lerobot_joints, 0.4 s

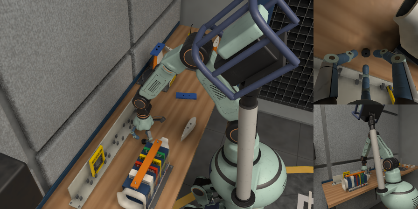R joints -5 20 120 -1 30 -80, 387 39 46, 0 0 -100, 7 100 0, 44, tips 0 -30 146, 26 15 146, -26 15 146. Torso joints 227. Base. Camera -30 873 1148, 28 -67 -69, -92 -39 0
{"j1.pos": -5.3, "j2.pos": 19.7, "j3.pos": 120.4, "j4.pos": -1.5, "j5.pos": 30.1, "j6.pos": -79.7, "grip.pos": 31, "thumb_x.pos": 0.0, "thumb_y.pos": -30.4, "thumb_z.pos": 146.0, "index_x.pos": 25.6, "index_y.pos": 14.8, "index_z.pos": 146.0, "middle_x.pos": -25.5, "middle_y.pos": 14.8, "middle_z.pos": 146.2, "t1.pos": 226.8, "forward.pos": 0.0, "left.pos": 0.0, "turn_left.pos": 0.0}

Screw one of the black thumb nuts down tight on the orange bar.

{"j1.pos": -5.4, "j2.pos": 23.6, "j3.pos": 120.6, "j4.pos": -1.7, "j5.pos": 26.0, "j6.pos": -79.3, "grip.pos": 31, "thumb_x.pos": 0.0, "thumb_y.pos": -30.6, "thumb_z.pos": 146.1, "index_x.pos": 26.2, "index_y.pos": 14.6, "index_z.pos": 146.0, "middle_x.pos": -26.0, "middle_y.pos": 14.6, "middle_z.pos": 146.2, "t1.pos": 226.8, "forward.pos": -0.1, "left.pos": -0.1, "turn_left.pos": 0.0}
